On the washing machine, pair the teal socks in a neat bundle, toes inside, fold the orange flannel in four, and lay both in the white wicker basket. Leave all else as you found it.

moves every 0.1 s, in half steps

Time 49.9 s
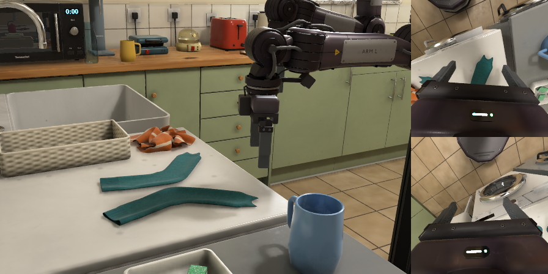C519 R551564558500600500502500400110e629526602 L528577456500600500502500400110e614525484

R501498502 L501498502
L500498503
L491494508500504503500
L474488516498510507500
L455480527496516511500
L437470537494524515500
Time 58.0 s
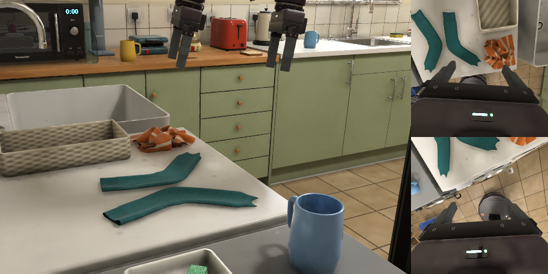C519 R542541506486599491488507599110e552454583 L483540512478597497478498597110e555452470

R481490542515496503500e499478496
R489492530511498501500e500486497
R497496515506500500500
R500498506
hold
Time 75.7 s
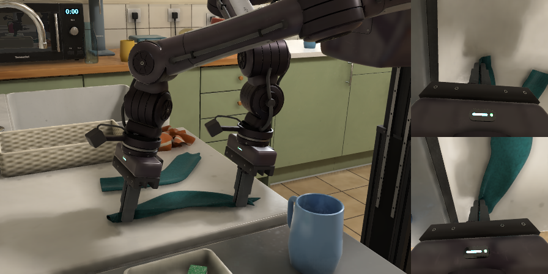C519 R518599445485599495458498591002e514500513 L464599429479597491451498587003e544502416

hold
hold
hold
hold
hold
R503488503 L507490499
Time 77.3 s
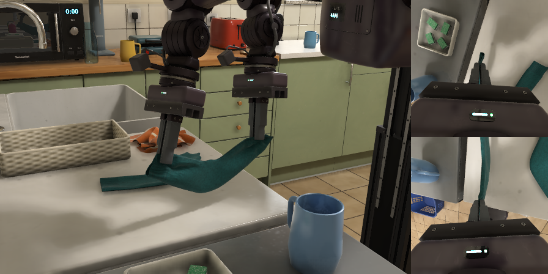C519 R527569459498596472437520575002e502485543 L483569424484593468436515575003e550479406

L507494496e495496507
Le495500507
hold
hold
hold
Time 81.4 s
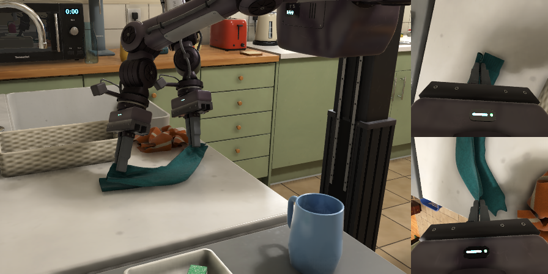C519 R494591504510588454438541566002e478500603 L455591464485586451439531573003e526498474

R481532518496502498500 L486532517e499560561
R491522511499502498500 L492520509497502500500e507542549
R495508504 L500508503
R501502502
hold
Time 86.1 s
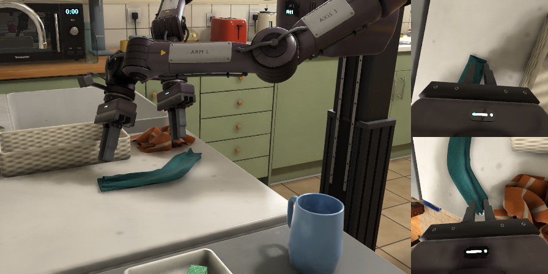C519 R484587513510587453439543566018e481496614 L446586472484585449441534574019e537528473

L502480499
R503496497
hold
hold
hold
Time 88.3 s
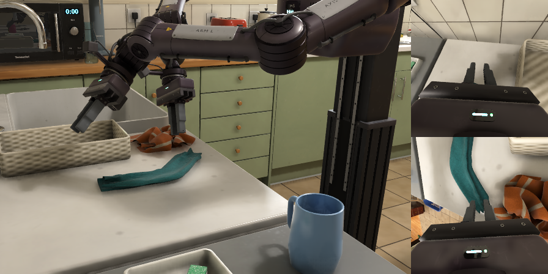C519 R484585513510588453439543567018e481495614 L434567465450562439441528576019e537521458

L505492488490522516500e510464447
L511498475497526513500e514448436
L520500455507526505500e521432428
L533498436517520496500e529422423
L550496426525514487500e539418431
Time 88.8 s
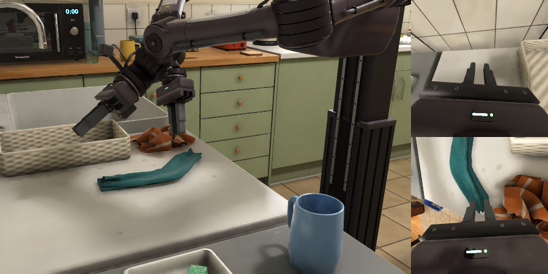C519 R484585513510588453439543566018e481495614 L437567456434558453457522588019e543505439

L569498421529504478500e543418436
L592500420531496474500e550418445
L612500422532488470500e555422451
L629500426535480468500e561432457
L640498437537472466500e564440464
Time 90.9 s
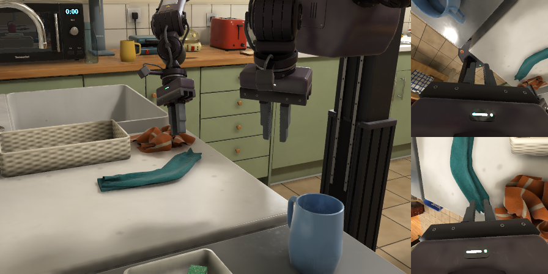C519 R484585512510588453439543567018e481495614 L532560434510596524408500540019e596469414

hold
L500500503
L498500504
hold
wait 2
R504498502505510496504 L501498502500500500503
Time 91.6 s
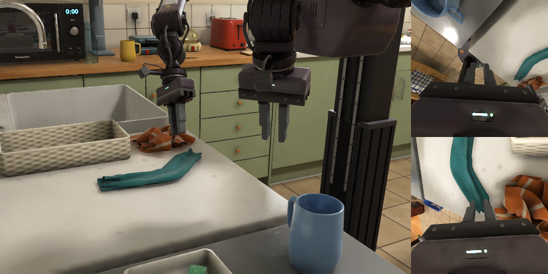C519 R484585512510588453439543567018e481495614 L531560434510597524409500540019e595469414

R508498501514524491513 L501498502500500500506
R513500500524540488500
R516500497531554487520 L503500500500500500511
R519500497532560489500e482496426
R519498497531562490509e486494421 L503498500500500500507
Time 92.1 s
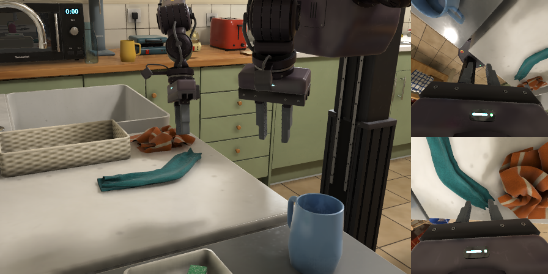C519 R488585512505595470475530592039e477494602 L531560434511596524409500540030e595469414

R518500500529562494500e490498417
R518500500529560497504e493498420
R513498500523550499500 L501498504
R508498501514536501500
R505500503507518502500
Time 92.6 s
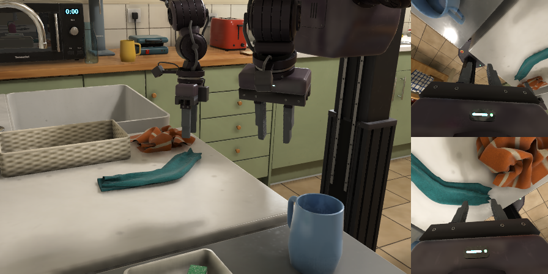C519 R491585511498600492524509597052e476494585 L532560434510596524409500540034e595469414

hold
hold
hold
R501498502
hold
hold
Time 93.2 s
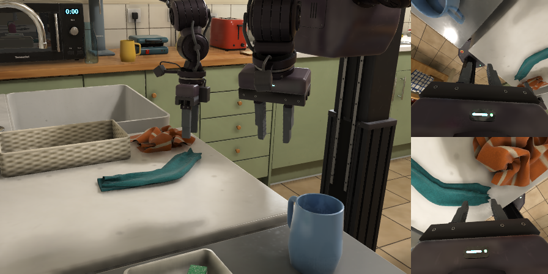C519 R491585511498600493526508596052e476494584 L532560434511596524409500540034e595469414

R501498504
hold
hold
hold
R503510503502502499500
R504524505
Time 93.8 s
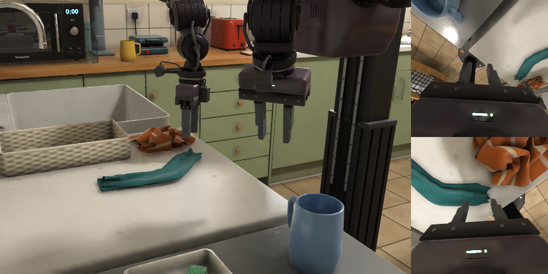C519 R492586511498600493526507596052e476494584 L532560434511596524409500540034e595469414

R507538505500504500500
R508548506500504500500
R505548506
R503540503499502498500
R503528503
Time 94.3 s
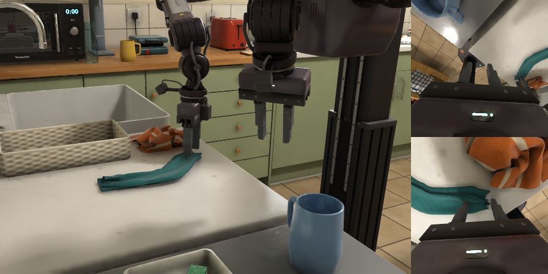C519 R493598512499600494529507596052e476501582 L532560434511596524409500540034e595469414

R501518502
hold
R500506503500500500495
hold
hold
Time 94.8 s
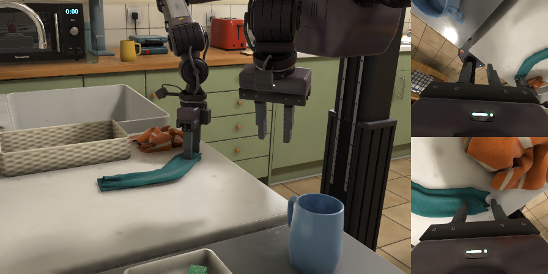C519 R493599512499600494529506596051e477502582 L532560434510596524409500540034e595469414

R501506502498500501500
R503504503498500501495
hold
R501504504498500501495
hold
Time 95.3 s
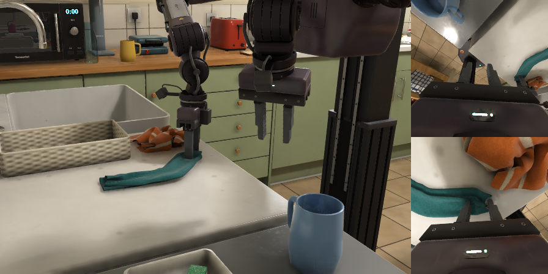C519 R493599512499600493529507596038e476502582 L532560434511596524409500540034e595469414

R501504504500500500495
hold
R500504503500500500495
hold
R501504504500500500495
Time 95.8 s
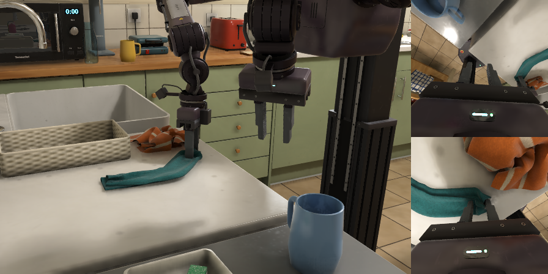C519 R493599511499600493529507596028e476502582 L532560434510596524409500540034e595469414

hold
R502504506501500502495
hold
R502504506502500499495
hold
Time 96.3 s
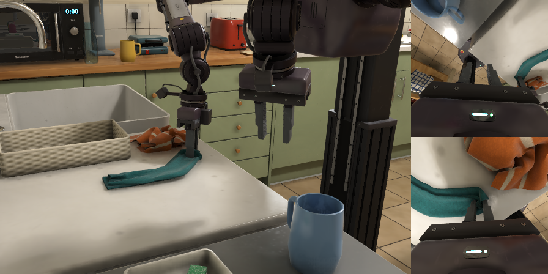C519 R493599511498600493529507595014e476502582 L532560434511596524409500540034e595469414

R502506506502500499496
hold
R502506506502500499497
hold
R502506506502500499497
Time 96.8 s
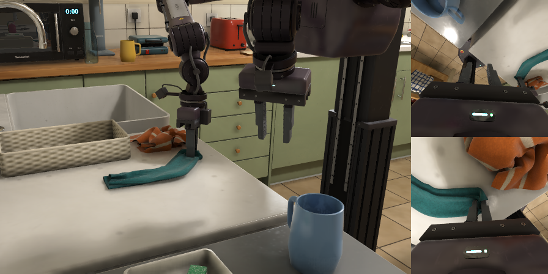C519 R493599511498600493529507595008e476502582 L532560434510596524409500540034e595469414

hold
hold
hold
R500490503
R499472498500502497500
R493450485501504492500
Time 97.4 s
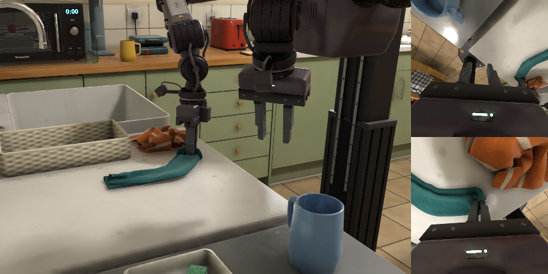C519 R492597511499600493529507595005e476501582 L531561434511596524409500540034e595469414

R488438473503506487500
R482442457506508482500e501464452
R478456446509510479500e507458431
R474476438510510478500e514460410
R472494435510512478500e526472400
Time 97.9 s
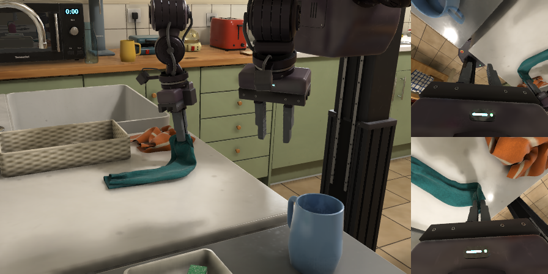C519 R487584498516599499537495593005e478491569 L532560434511596524409500540034e595469414

R473510439510512481500e539490397
R476524450508510485500e543514402
R481534461507508486500
R486538470507506489500
R490530479505504493500
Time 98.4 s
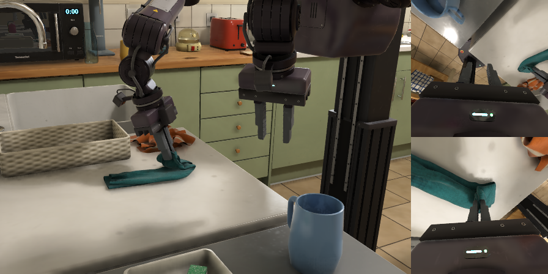C519 R480592485532595506542480588005e490495543 L531560434511596524409500540034e595469414

R494518487502504499519
R497508497500502500500
hold
hold
R502498506
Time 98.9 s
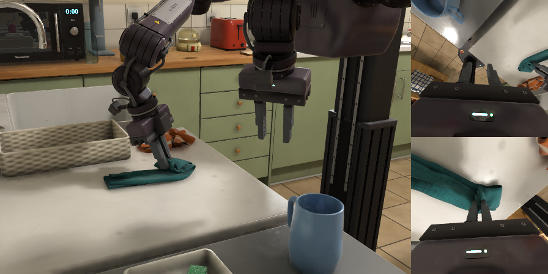C519 R479594482533594506543479588015e495498537 L532560434511596524409500540034e595469414

hold
hold
hold
hold
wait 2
R504498507
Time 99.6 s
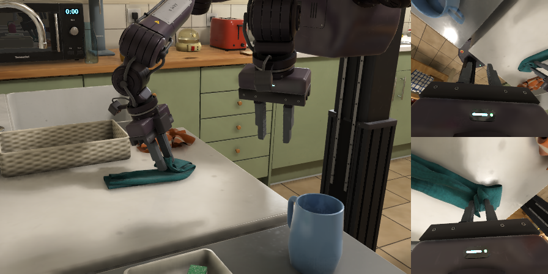C519 R479594482533594506543479588024e495498537 L532560434511596524409500540034e595469414

R505498509
R505498509
hold
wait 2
R504496505
R499484498
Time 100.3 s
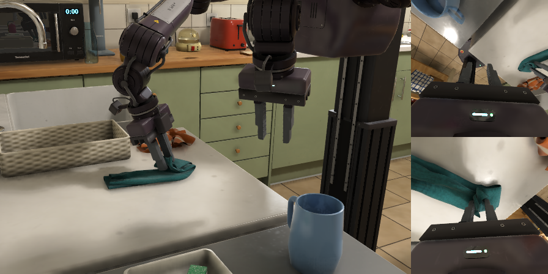C519 R479594483533594506543479588024e494498538 L532560434511596524409500540034e595469414

R496470493498500501504e508480488
R497454497496500508500
R501448507493500516509
R508462525491500523500
R518482540489500527514
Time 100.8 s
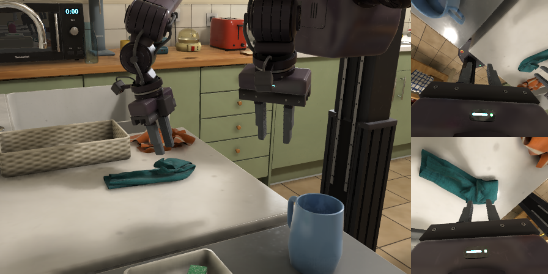C519 R479584483522598502545488588033e486488548 L532560434511596524409500540034e595469414

R524494548488500529500
R526498549486500530500
R523500543488500526500
R520498533491498518500
R511498519495498509500
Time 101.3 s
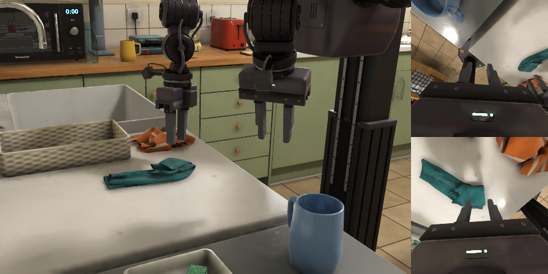C519 R484583493498600492546508588038e478485568 L532560434510596524409500540034e595469414

R505500509498500504503
hold
hold
hold
hold
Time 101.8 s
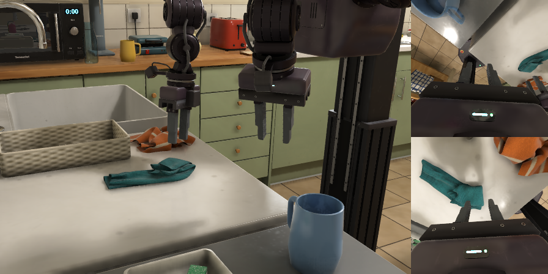C519 R485583494495599491546511588041e478485569 L532560434511596524409500540034e595469414

hold
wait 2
R498500501
R497500500
hold
hold
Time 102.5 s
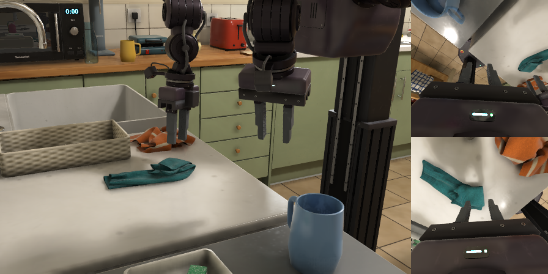C519 R484584494495599491546510588041e478485568 L532560434511596524409500540034e595469414

hold
R501510502
R500524500
R497542500
R497552500
